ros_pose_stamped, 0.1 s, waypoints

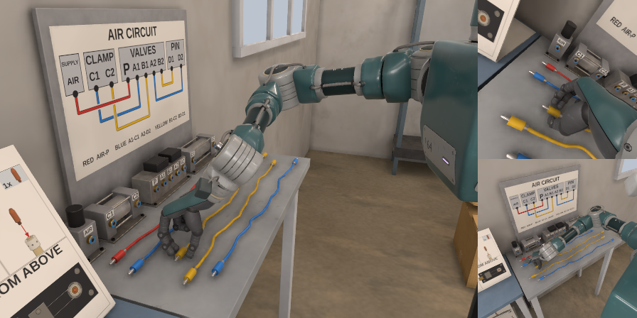R 547 12 15, 3 13 -99, 97 -23 0, 21, tips 15 28 124, 24 65 125, 6 64 125, -10 40 66, -21 39 59. Base. Camera 356 611 454, 12 -92 -37, -99 -12 0
pose: {position: {x: 0.5468, y: 0.0120, z: 0.0150}, orientation: {x: -0.783, y: -0.618, z: -0.052, w: 0.040}}
gripper: {position: 0.0214}
thumb: {thumb_x: 0.0150, thumb_y: 0.0280, thumb_z: 0.1245}
index: {index_x: 0.0238, index_y: 0.0650, index_z: 0.1249}
middle: {middle_x: 0.0059, middle_y: 0.0638, middle_z: 0.1245}
ring: {ring_x: -0.0097, ring_y: 0.0397, ring_z: 0.0663}
little: {little_x: -0.0209, little_y: 0.0389, little_z: 0.0593}
base: {forward: 0.0000, left: 0.0000, turn_left: 0.000}

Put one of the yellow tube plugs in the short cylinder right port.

pose: {position: {x: 0.5457, y: 0.0120, z: 0.0115}, orientation: {x: -0.783, y: -0.618, z: -0.049, w: 0.041}}
gripper: {position: 0.0219}
thumb: {thumb_x: 0.0150, thumb_y: 0.0288, thumb_z: 0.1240}
index: {index_x: 0.0238, index_y: 0.0655, index_z: 0.1247}
middle: {middle_x: 0.0060, middle_y: 0.0654, middle_z: 0.1255}
ring: {ring_x: -0.0098, ring_y: 0.0398, ring_z: 0.0662}
little: {little_x: -0.0214, little_y: 0.0389, little_z: 0.0600}
base: {forward: 0.0000, left: -0.0001, turn_left: 0.000}
